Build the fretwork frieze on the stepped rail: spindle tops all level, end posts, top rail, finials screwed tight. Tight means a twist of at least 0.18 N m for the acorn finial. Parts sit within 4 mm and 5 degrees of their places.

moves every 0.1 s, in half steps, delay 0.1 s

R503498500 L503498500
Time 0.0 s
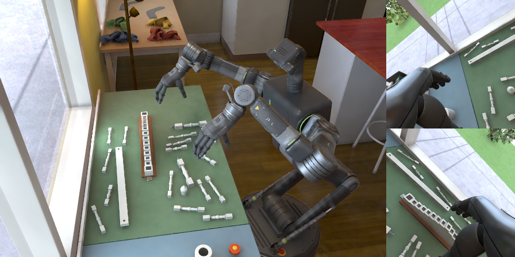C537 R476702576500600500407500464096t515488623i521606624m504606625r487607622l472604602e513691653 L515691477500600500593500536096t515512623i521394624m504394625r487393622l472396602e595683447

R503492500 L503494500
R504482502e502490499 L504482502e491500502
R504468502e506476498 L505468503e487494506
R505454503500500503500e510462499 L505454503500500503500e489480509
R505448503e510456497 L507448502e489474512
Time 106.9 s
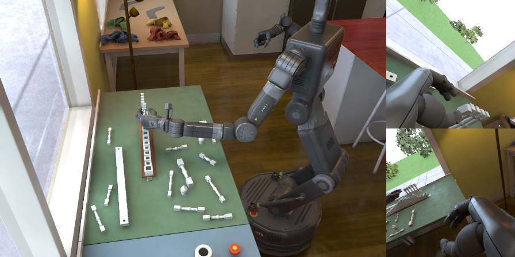C537 R599707730470550419406500535024t515527624i524566625m506566625r490540566l478539559e696711719 L443732596472513595596495529025t515473625i524433625m507433625r490460566l479461560e558730552

L585512517459506492500
L584514518459506492500
L581516518458504491500
L578516518458504491500
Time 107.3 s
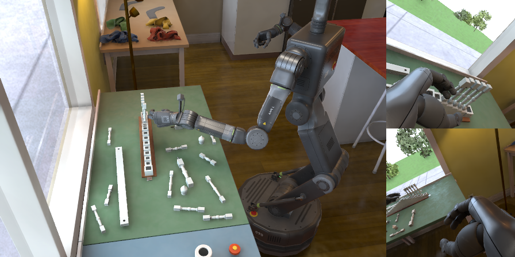C537 R600706730470550419406500535024t515527624i524566625m506566625r490540566l478539559e696711719 L459735598476538589596497527033t515477625i524429625m507429625r490460566l479461560e568731541

L577514516458504491500
L578514515458504491500
L577516516459504492500
L578516518457504492500
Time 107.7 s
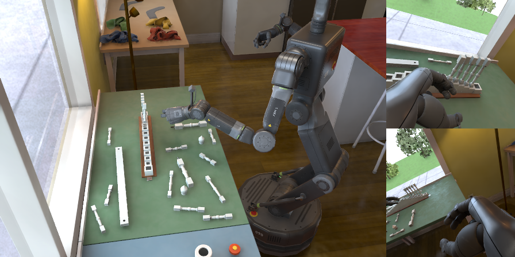C537 R600706730470550419406500535024t515527624i524566625m506566625r490540566l478539559e696711719 L474739601481562576597498526033t515477625i524429625m507429625r490460566l479461560e576733539

L576516519457506492500
L576516519458506491500
L576518519458506491500
L576518519458504491500
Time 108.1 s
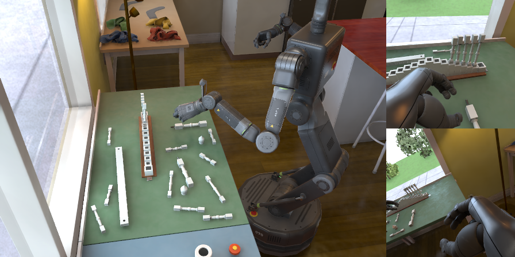C537 R600706730470550419406500535024t515527624i524566625m506566625r490540566l478539559e696711719 L489742604486581557597500523033t515477625i524429625m507429625r490460566l479461560e579733538

L578518521458504491500
L579518519458504491500
L581520521458504491500
L581520521458504491500
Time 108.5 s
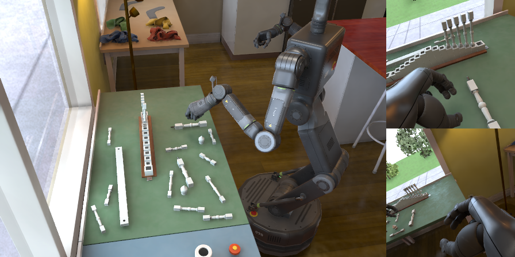C537 R600706730469550419406500535024t515527624i524566625m506566625r490540566l478539559e696711719 L504746606492594533598501521033t515477625i524429625m507429625r490460566l479461560e579734540

L578526521458504491500
L564542517461504491500
L543558514464504491500
L522560508472504492500e493504516
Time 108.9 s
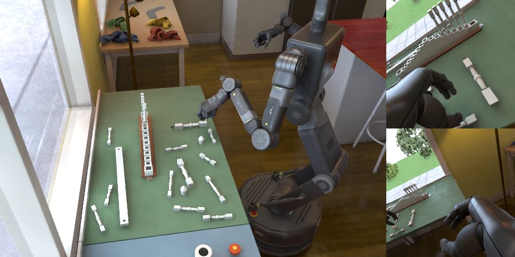C537 R600707730469550419406500535024t515527624i524566625m506566625r490540566l478539559e696711719 L519752609498600508598501518033t515477625i524429625m507429625r490460566l479461560e578736546

L507546505481502496500
L500526500
hold
L499502498
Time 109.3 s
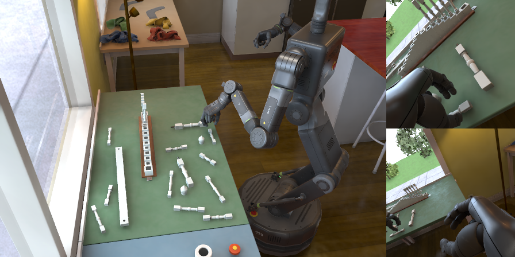C537 R600707730469550419406500535024t515527624i524566625m506566625r490540566l478539559e696711719 L522761610501600493599500517033t515477625i524429625m507429625r490460566l479461560e577737549

hold
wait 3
L496500498
hold
hold
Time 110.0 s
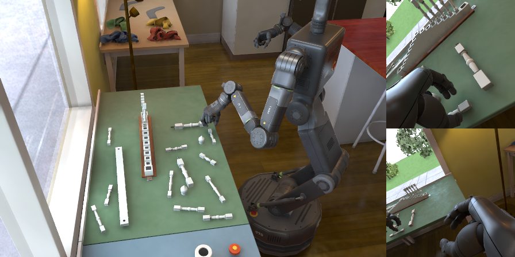C537 R600707730469550419406500535024t515527624i524566625m506566625r490540566l478539559e696711719 L522761610501600494599500517033t515477625i524429625m507429625r490460566l479461560e577737548

hold
L486492499503500500500t500499500i500501500m500501500
L470482499507500502500
L442464497514502504500
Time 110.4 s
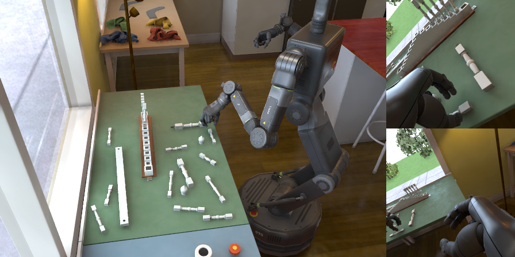C537 R600707730469550419406500535024t515527624i524566625m506566625r490540566l478539559e696711719 L521760610501600494599500517032t515477625i524430625m507430625r490460566l479461560e577737548

L417450494519502504500
L399438491525500505500
L391436492526500506500
L389432492528500508500
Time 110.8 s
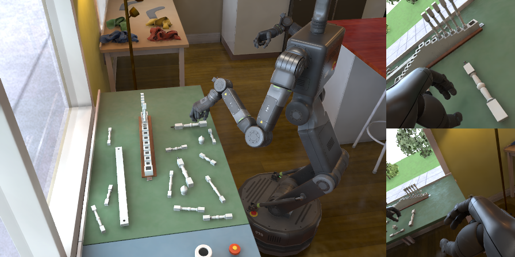C537 R600707730469550419406500535024t515527624i524566625m506566625r490540566l478539559e696711719 L506751609498600507599501517031t515476625i524430625m507430625r490460566l479461560e571735548

L389432492528502508500e446474501
L390432494529502507500
L389432492529500507500
L390432494528500508500
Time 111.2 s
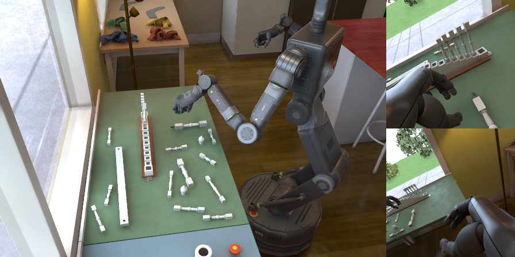C537 R600706730469550419406500535024t515527624i524566625m506566625r490540566l478539559e696711719 L485739609494597525599502516031t515476625i524430625m507430625r490460566l479461560e561730549

L389432492528500508500
L390432494528502508500
L389434492528500508500
L390434494528500508500
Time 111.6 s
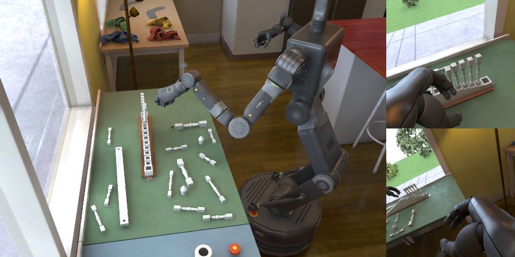C537 R599707730469550419406500535024t515527624i524566625m506566625r490540566l478539559e696711719 L464726608490590542599504516031t515476625i524430625m507430625r490460566l479461560e550725552

L390438494529500510500
L400464493529500510500
L417496494528500508500
L449524496521500506500
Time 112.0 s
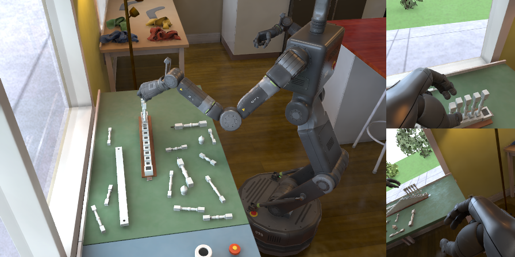C537 R599707730470550419406500535024t515527624i524566625m506566625r490540566l478539559e696711719 L444716607486580558599506516031t515476625i524430625m507430625r490460566l479461560e540717557

L479534497514500504500
L499528498
hold
hold
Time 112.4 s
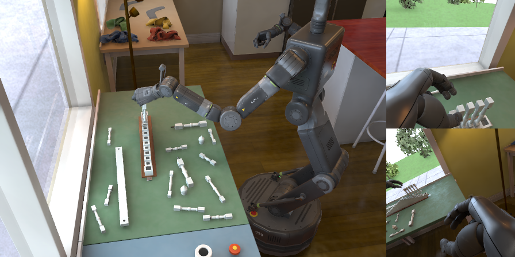C537 R599707730470550419406500535024t515527624i524566625m506566625r490540566l478539559e696711719 L439721607484575564598507516031t515476625i524430625m507430625r490460566l479461560e540718559

hold
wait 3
L503498500
hold
L503498500
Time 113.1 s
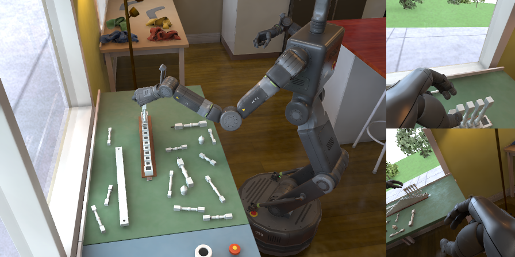C537 R599707730470550419406500535024t515527624i524566625m506566625r490540566l478539559e696711719 L439721607484575564598507517031t515476625i524430625m507430625r490460566l479461560e541718559

hold
hold
L502506499
L502514499
L502526499
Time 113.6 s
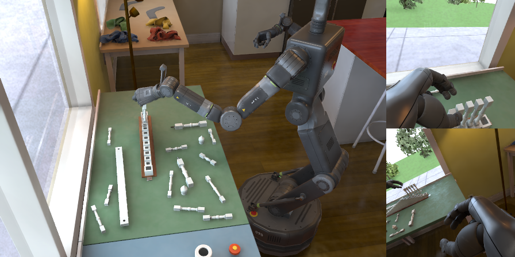C537 R599707730470550419406500535024t515527624i524566625m506566625r490540566l478539559e696711719 L440721607484575564598507517031t515476625i524430625m507430625r490460566l479461560e541718559

L500532500
L500534500
L500530500t500497500i500503500m500503500
L502524499t500495499i500501500m500502499l500500499
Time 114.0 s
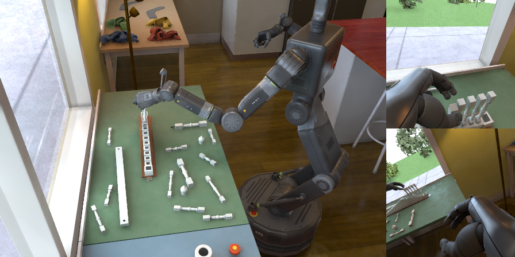C537 R599707730470550419406500535024t515527624i524566625m506566625r490540566l478539559e696711719 L440727608484575564598507517031t515476625i524430625m507430625r490460566l479461560e542720559

L502520499t501489497i499504499m499505498r500499498l500500498
Lt500499500i500501500m500501500r500500501l500500499
L500504500r500500501l500500501
Lt499505501
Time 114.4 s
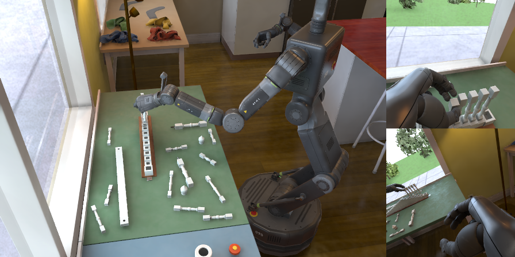C537 R599707730470550419406500535024t515527624i524566625m506566625r490540566l478539559e696711719 L440731607484575564598507516020t516469623i523434625m506434624r490460565l479461559e544721559

Lt500496500i500504500m500504500
Li500505500m500505500
Li500505500m500505500
Lt500496500i500505500m500505500
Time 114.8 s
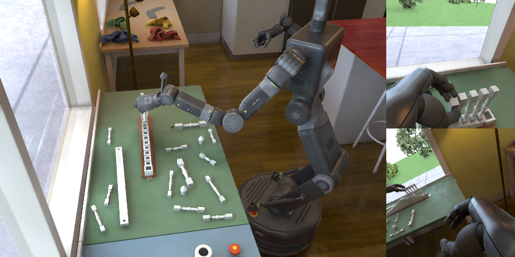C537 R599707730470550419406500535024t515527624i524566625m506566625r490540566l478539559e696711719 L440731608484575564598507517018t515469624i524436625m507437625r490460566l478461560e544721559

Lt500496500i500505500m500505500
Lt500501500i500503500m499500500
Lt500493498i499503499m499503498r500500499l501500499
Lt501485495i499506498m499506497r500500497l501500497
Lt502479493i498509497m500509496
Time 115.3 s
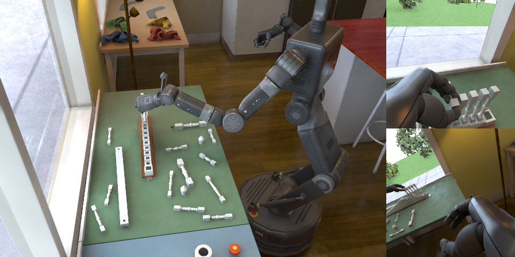C537 R599707730470550419406500535024t515527624i524566625m506566625r490540566l478539559e696711719 L440731607484575564598507517013t515468625i524440626m506440625r490460566l479461560e544721559

Lt502481493i499509496r500500497l501500497
Lt502481493i498510496m500510496r500500497l501500497
Lr500500497
Lr500500497l500500498
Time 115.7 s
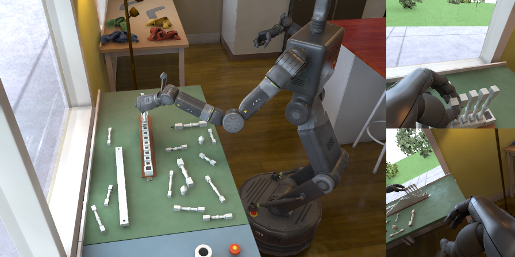C537 R599707730470550419406500535024t515527624i524566625m506566625r490540566l478539559e696711719 L440731608484575564598507517010t515465624i524440625m506440625r490460562l479461556e544721559

Lr500499497l500500498
hold
L500498497502500499500r500499498l500499498
L498498494505502496500
L495498491506502495500
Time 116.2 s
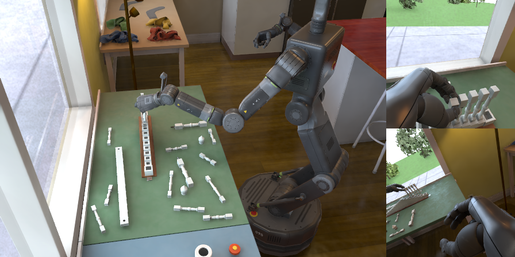C537 R599707730470550419406500535024t515527624i524566625m506566625r490540566l478539559e696711719 L440731608484575564598507516010t515465624i523440625m507440625r490459558l479461553e544721559

L494498490506502495500r499499499l500499499
L494498492509502495500
L494498492509502495500
L496498493r500498499l500499500
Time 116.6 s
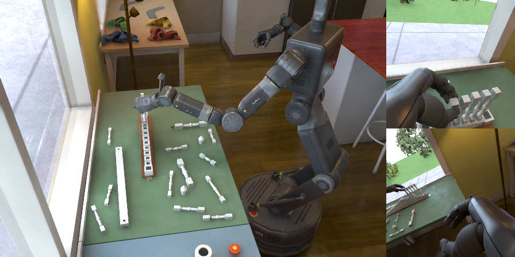C537 R599707730470550419406500535024t515527624i524566625m506566625r490540566l478539559e696711719 L439731606487573567599503515010t515465624i523440625m507440625r490458557l478459551e542720559

L498500494503500497500
L499502496
L500504497
L502506499
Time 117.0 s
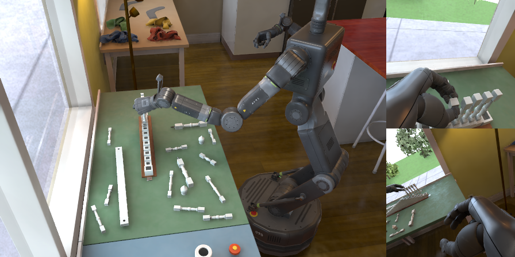C537 R599707730470550419406500535024t515527624i524566625m506566625r490540566l478539559e696711719 L438731605489571570599500515010t515465624i523440625m507440625r490457556l478458551e542719559

L500508500
hold
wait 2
L501510502t502472487i498515494m499515493
Lt503465482i497519492m498518491
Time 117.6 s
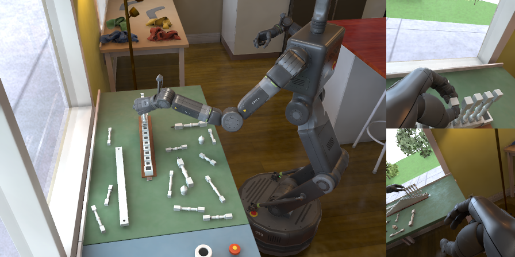C537 R600707730469550419406500535024t515527624i524566625m506566625r490540566l478539559e696711719 L438731605489571570599501515010t516465624i523440625m507440625r490457556l478458551e542719559

L501512502
L501514502t504465482m500519490
L501516502
Lt502466482i497521491m505516492
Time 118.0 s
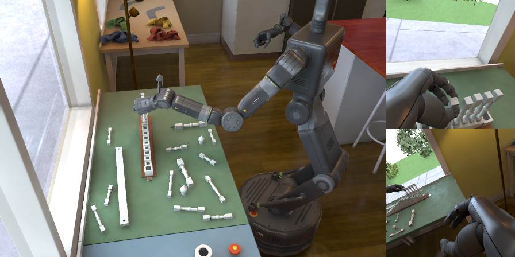C537 R600707730469550419406500535024t515527624i524566625m506566625r490540566l478539559e696711719 L438732605488570570599501515008t516464624i523440625m500443624r490457556l478458551e542719559

hold
hold
hold
L504506505t496471486i499518492m502514493
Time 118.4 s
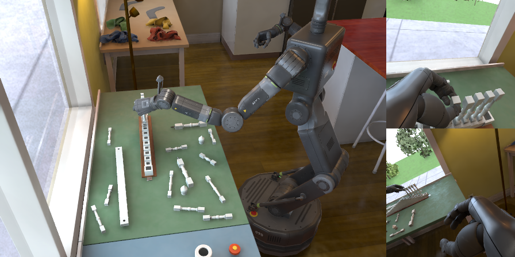C537 R599706730470550419406500535024t515527624i524566625m506566625r490540566l478539559e696711719 L438732605488571570599501515008t519464623i521440625m503442624r490457556l478458551e542719559

L505502503t495474489i500516494m502512495
L505498503t494477490i500515494m501511495
L505494503t495483493i499511496m500508497
L503494503t498493498i498503499m500503499
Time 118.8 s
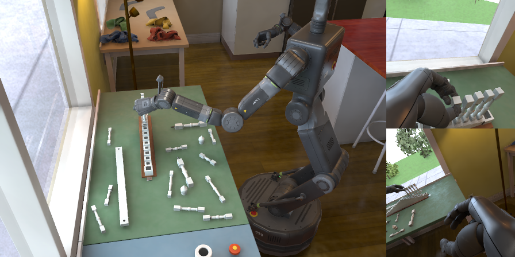C537 R599707730470550419406500535024t515527624i524566625m506566625r490540566l478539559e696711719 L438732605489571569599501515009t518465624i524440625m505442624r490457556l478458551e542719559

Lt501500500i498499500m500499500
Lt501500500i499498500m500498500
Lt501500499i499498500m500497500
Lt500501499i500498500m500497500
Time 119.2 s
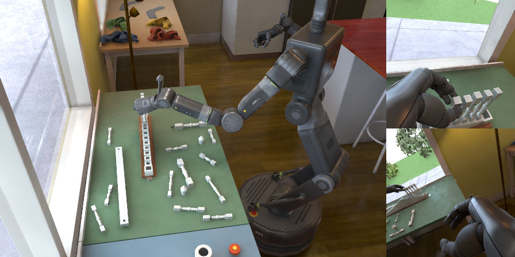C537 R599707730470550419406500535024t515527624i524566625m506566625r490540566l478539559e696711719 L439732606489571570599500515013t519467624i522438625m505440624r490457556l478458551e542719559

Lt500506500i500495500m500494501r500501501l500501501
Lt498506500i501496500m501494501r500500503l500500503
Lt497504501i501498500m501497501r500501504l501502505
Lm501499500r500503505l501501503
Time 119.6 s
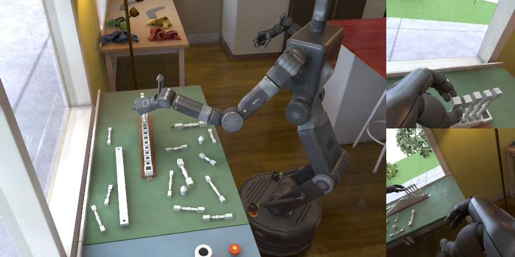C537 R599707730470550419406500535024t515527624i524566625m506566625r490540566l478539559e696711719 L439732606489571570599500515023t518472624i523434625m505434625r490457558l478459553e542719559

L502496499i501500500r500502505l501502503
L502486499t499500500r500501505l501501503
L502470499
L513444500497500500500r500500502l500500502
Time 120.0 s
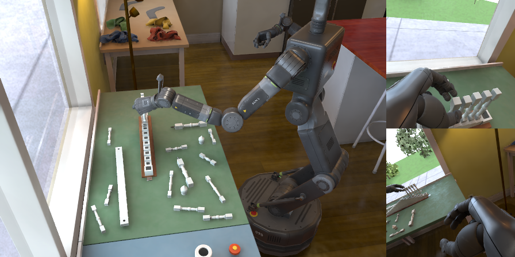C537 R599707730470550419406500535024t515527624i524566625m506566625r490540566l478539559e696711719 L439731606489571570599500515024t516473625i524434625m506434625r490460564l479461558e542719559

L530430501493500498500
L564456504483500496500l500500501
L593496508475500495500t500503500i500497500m500497500
L613530509469500495500t500504500i500496500m500496500
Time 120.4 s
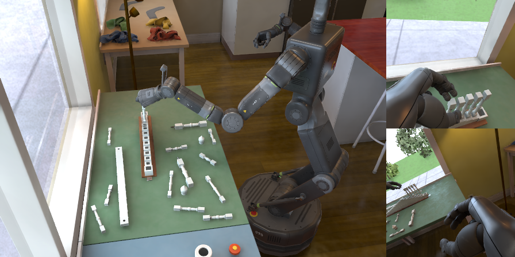C537 R599707730470550419406500535024t515527624i524566625m506566625r490540566l478539559e696711719 L446722606490576565599500515024t515473625i524433625m506433625r490460566l479461559e542719556

L617538508469500495500
L617544508469500495500
L616546510469500495500
L616546510469500495500
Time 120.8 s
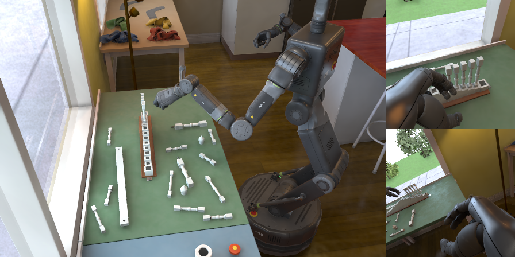C537 R599707730470550419406500535024t515527624i524566625m506566625r490540566l478539559e696711719 L468729607492587548599500516032t515477625i524430625m506430625r490460566l479461559e552726551

L616546510468502493500e546520477
L616546510468502493500e543516479
L616546510466500494500e538516486
L616546510466500494500e539518493
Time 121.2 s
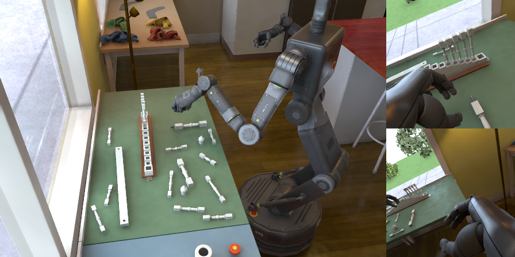C537 R599706730470550419406500535024t515527624i524566625m506566625r490540566l478539559e696711719 L489738608495595530599500516032t515477625i524430625m506430625r490460566l479461559e562730547

L616546510468500493500e537518500
L613546509468500493500e535516504
L611550511468500493500
L590562508471500493500
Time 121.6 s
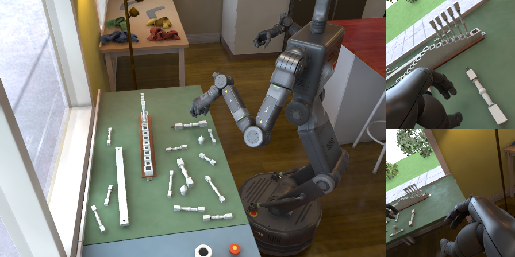C537 R600706730470550419406500535024t515527624i524566625m506566625r490540566l478539559e696711719 L511746609498600510599501517032t515477625i524430625m506430625r490460566l479461559e569733546

L565574505475500495500
L532568504482500497500
L513550502487500498500
L498526501
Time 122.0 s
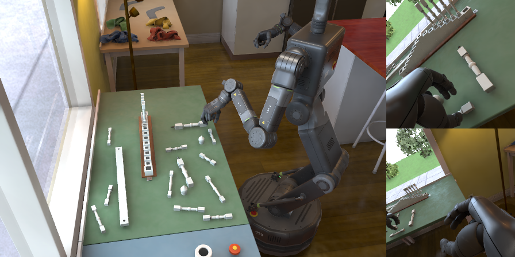C537 R600707730469550419406500535024t515527624i524566625m506566625r490540566l478539559e696711719 L522759610500600494599501517032t515477625i524430625m506430625r490460566l479461559e575736547

hold
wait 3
L499500498
L497500497
hold
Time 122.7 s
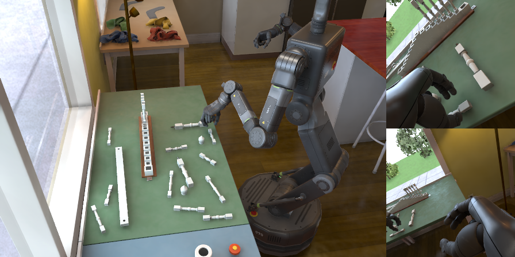C537 R600707730469550419406500535024t515527624i524566625m506566625r490540566l478539559e696711719 L522761610501600493599500517032t515477625i524430625m506430625r490460566l479461559e576736548

L496500498
hold
hold
L489494499503500500500
L475486498506500500500
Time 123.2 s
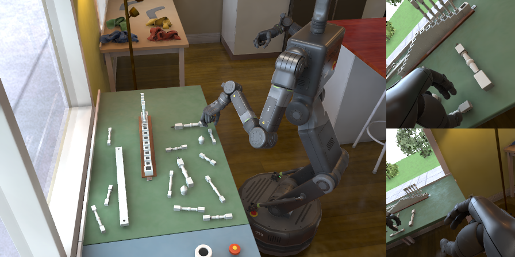C537 R600707730469550419406500535024t515527624i524566625m506566625r490540566l478539559e696711719 L522761610501600493599500517032t515477625i524430625m506430625r490460566l479461559e576736548

L449470496513500502500
L430458494518502503500e464484491
L410446492524502503500e455480491
L401440492524500503500e454478495
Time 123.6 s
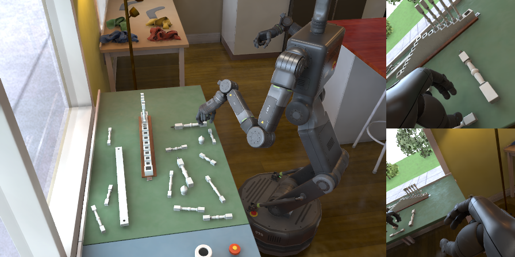C537 R600707730469550419406500535024t515527624i524566625m506566625r490540566l478539559e696711719 L514756610500600500599500517032t515477625i524430625m506430625r490460566l479461559e572735547

L396438491527500504500e454480502
L395436494526500506500e454478505
L397438493526500506500
L397436493526500506500
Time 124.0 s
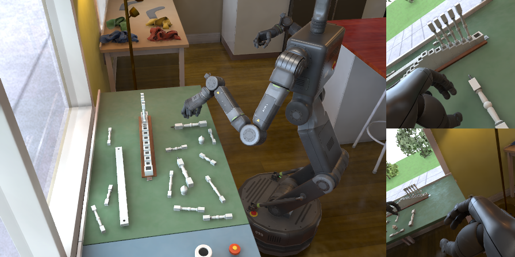C537 R600707730469550419406500535024t515527624i524566625m506566625r490540566l478539559e696711719 L495745609498599516599500516032t515477625i524430625m506430625r490460566l479461559e563731547

L399440491528500505500
L397438493528502505500
L397438493526500506500
L397438493525500505500
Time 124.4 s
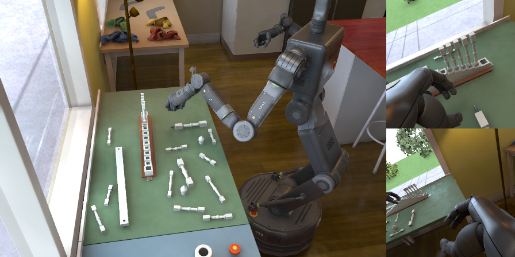C537 R599707730469550419406500535024t515527624i524566625m506566625r490540566l478539559e696711719 L476734608494594533599500516032t515477625i524430625m506430625r490460566l479461559e555726549

L400440493525500505500
L400440493525500505500
L400440493526500506500
L400446493526500506500
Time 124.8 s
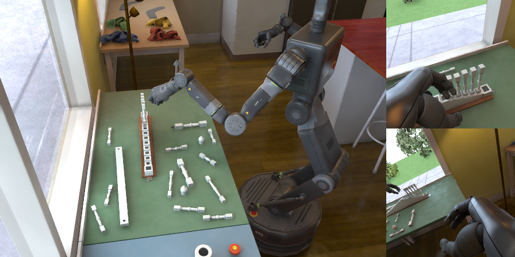C537 R599707730469550419406500535024t515527624i524566625m506566625r490540566l478539559e696711719 L457722607492588548599501515032t515477625i524430625m506430625r490460566l479461559e544720553

L413474493528500505500
L432508494525500505500
L461532497519500504500
L485536497511500504500
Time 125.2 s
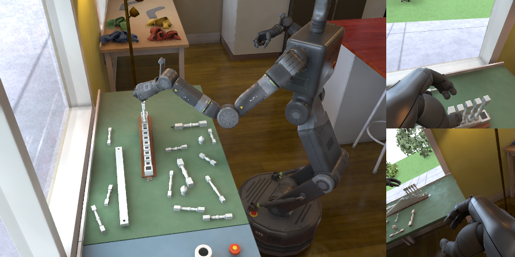C537 R599707730470550419406500535024t515527624i524566625m506566625r490540566l478539559e696711719 L440716607490578562599501515032t515477625i524430625m506430625r490460566l479461559e537714558

L500524500
hold
L503500500500498500500
L502500499
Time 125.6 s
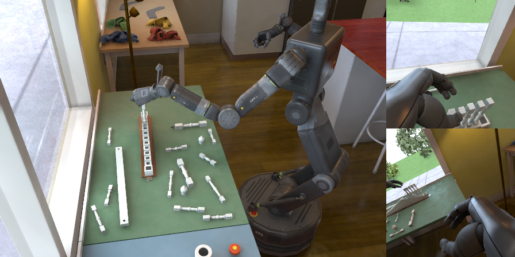C537 R599707730470550419406500535024t515527624i524566625m506566625r490540566l478539559e696711719 L438721607489574566599502515032t515477625i524430625m506430625r490460566l479461559e538715559

hold
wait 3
L503496500
hold
hold
